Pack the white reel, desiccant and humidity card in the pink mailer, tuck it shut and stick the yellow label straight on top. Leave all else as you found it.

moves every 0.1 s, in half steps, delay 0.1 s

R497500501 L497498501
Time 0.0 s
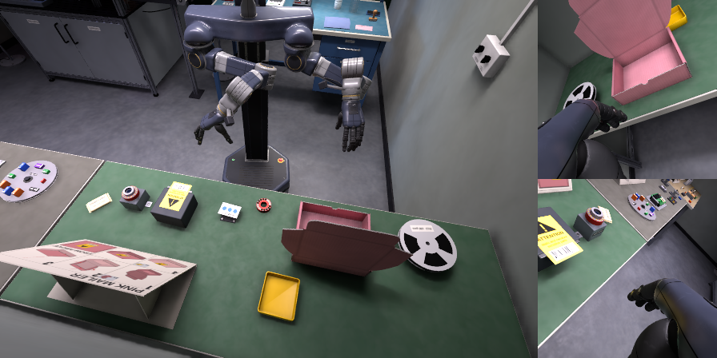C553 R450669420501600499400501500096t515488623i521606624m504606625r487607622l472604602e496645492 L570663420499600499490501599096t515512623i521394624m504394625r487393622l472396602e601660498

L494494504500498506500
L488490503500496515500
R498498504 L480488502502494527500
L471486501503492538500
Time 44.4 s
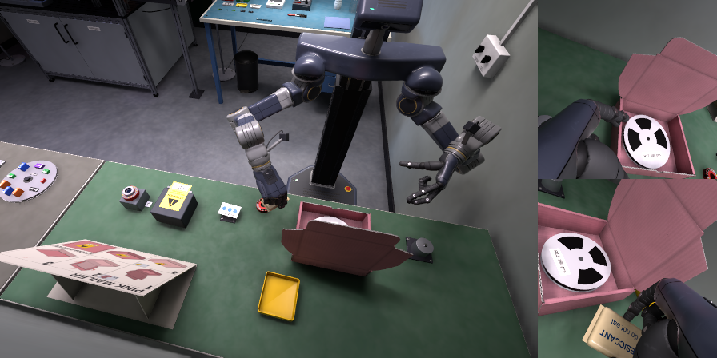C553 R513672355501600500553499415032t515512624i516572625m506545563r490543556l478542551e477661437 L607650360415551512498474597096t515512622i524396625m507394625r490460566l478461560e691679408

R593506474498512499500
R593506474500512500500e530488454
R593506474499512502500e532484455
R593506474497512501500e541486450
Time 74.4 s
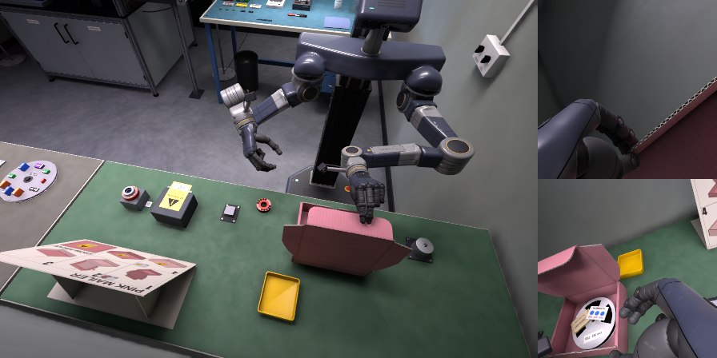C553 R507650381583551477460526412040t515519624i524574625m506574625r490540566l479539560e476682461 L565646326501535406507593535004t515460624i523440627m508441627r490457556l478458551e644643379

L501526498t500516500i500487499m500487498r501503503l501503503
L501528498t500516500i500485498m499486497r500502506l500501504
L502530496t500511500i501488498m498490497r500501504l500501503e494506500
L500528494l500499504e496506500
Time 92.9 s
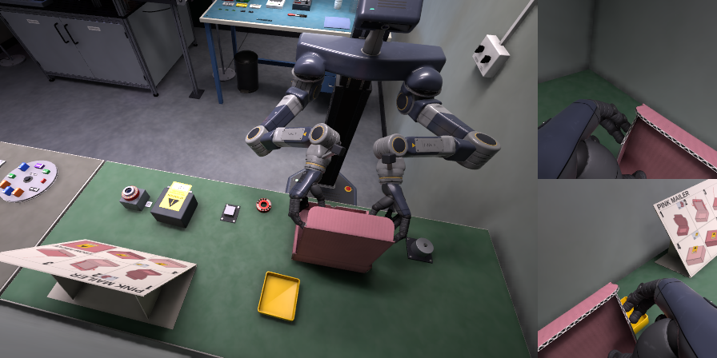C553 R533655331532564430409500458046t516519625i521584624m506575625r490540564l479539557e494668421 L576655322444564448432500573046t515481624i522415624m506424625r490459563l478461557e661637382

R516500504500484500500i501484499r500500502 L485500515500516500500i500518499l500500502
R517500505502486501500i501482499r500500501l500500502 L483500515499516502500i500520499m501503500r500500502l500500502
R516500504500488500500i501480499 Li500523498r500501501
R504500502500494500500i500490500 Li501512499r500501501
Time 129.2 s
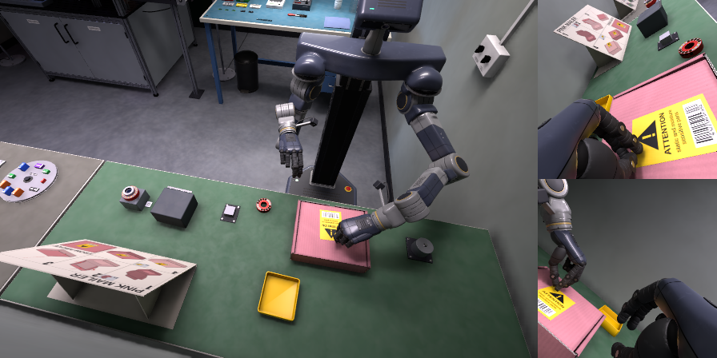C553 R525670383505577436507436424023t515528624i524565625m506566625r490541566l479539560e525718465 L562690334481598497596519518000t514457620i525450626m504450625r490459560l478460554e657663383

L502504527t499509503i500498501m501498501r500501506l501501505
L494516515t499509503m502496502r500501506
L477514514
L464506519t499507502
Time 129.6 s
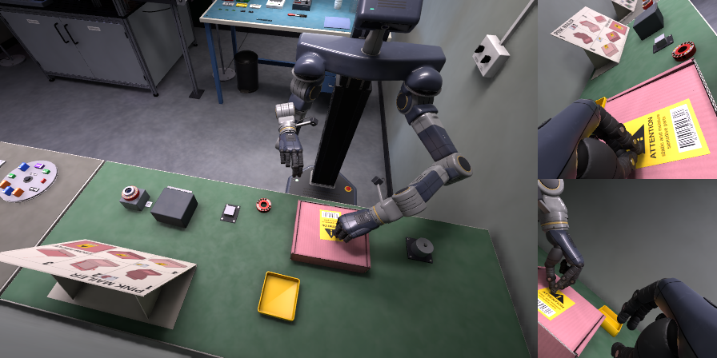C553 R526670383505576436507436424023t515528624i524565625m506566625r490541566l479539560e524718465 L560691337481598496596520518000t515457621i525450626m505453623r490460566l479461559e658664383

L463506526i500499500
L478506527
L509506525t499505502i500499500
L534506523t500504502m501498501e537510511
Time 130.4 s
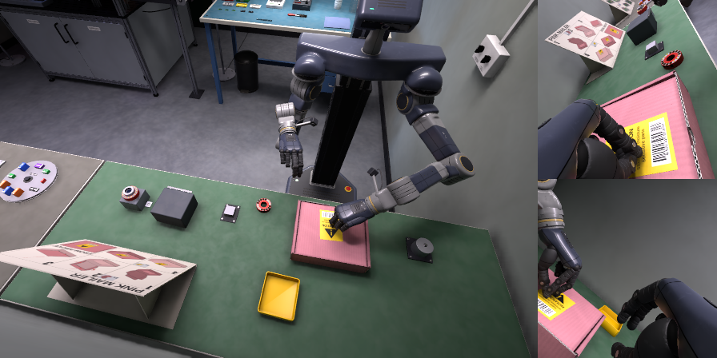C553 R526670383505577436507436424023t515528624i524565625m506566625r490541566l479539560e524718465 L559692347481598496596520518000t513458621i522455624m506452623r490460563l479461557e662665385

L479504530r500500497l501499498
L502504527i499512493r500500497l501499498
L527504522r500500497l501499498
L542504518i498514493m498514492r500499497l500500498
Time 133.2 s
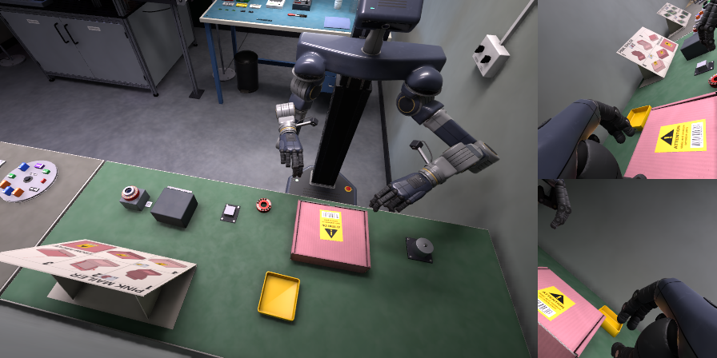C553 R526670383505576436507436424023t515528624i524565625m506566625r490541566l479539560e525718466 L588662347463591483583541538047t515484624i524422626m506423626r490460566l479461559e688664398

L499500502
hold
hold
hold
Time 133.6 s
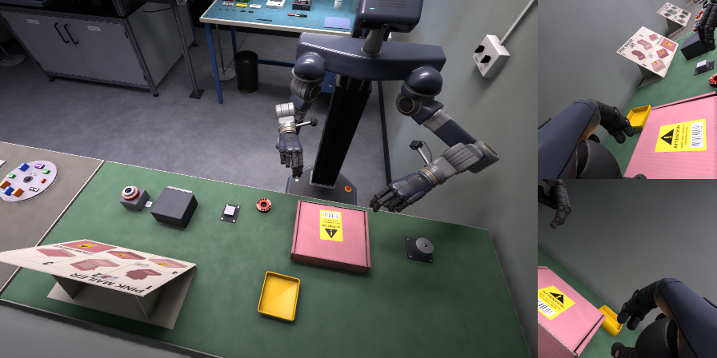C553 R526670383505577436507436424023t515528624i524565625m506566625r490541566l479539560e525718466 L588662347463591483583541538047t515484624i524422626m506423626r490460566l479461559e688664398

hold
hold
hold
hold
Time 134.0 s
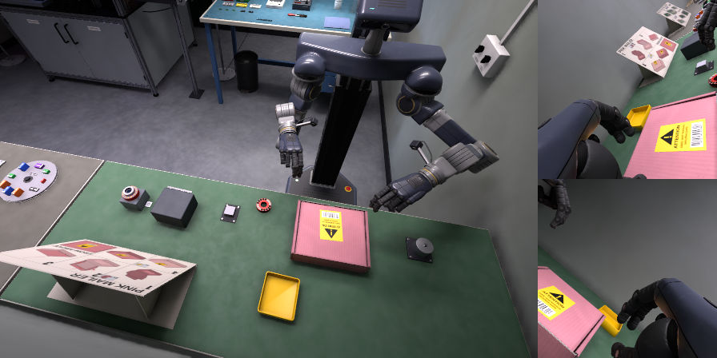C553 R525670383505577436507436424023t515528624i524565625m506566625r490541566l479539560e525718466 L588662347463591483583541538047t515484624i524422626m506423626r490460566l479461559e688664398

done
